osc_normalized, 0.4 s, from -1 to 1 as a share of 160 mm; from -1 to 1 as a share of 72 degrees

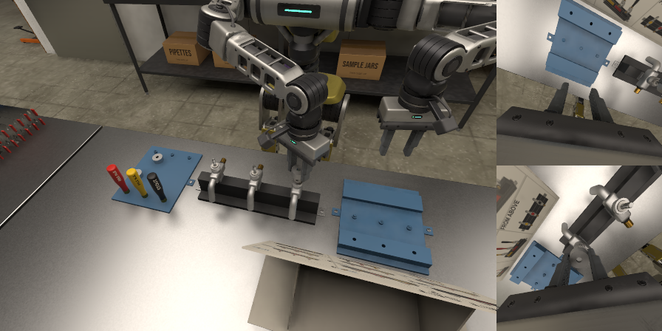R 469 123 1008, 0 0 -100, -47 -88 0, 33. L 378 313 1056, 0 0 -100, 29 -96 0, 40. Base. Camera 896 223 1498, -60 -33 -73, -40 91 -8

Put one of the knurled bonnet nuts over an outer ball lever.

[0.001, 0.003, -0.139, 0.000, 0.000, 0.000, 0.59, 0.000, 0.000, 0.000, 0.000, 0.000, 0.000, 0.27, 0.000, 0.000, 0.000]
